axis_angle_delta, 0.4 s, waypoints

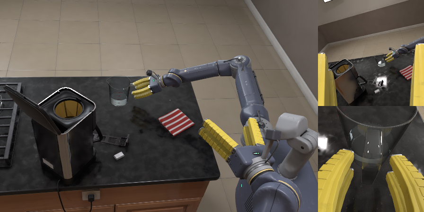R 531 -730 1006, 86 -4 -52, -4 -100 0, 50. L 320 51 1651, 29 -95 -7, -94 -27 -18, 110. Camera 589 623 2285, -11 -69 -71, -99 2 12

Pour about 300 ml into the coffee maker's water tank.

right position: 0.2 -0.1 0.1; rotation: -0.06 -1.00 0.05 5.6; gripper: 5.0
left position: 0.0 0.0 0.0; gripper: 11.0
